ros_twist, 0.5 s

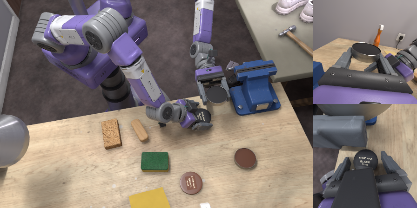R 573 -36 21, 35 62 -70, 87 -50 0, 94. L 607 -3 127, 71 -70 0, -70 -71 0, 70. Camera 801 -473 920, -38 36 -85, 79 60 -10

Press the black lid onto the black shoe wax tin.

right_twist: {linear: {x: 0.000, y: 0.000, z: -0.001}, angular: {x: 0.00, y: 0.00, z: 0.00}}
right_gripper: {position: 0.065}
left_twist: {linear: {x: 0.000, y: 0.000, z: 0.000}, angular: {x: 0.00, y: 0.00, z: 0.00}}
left_gripper: {position: 0.060}
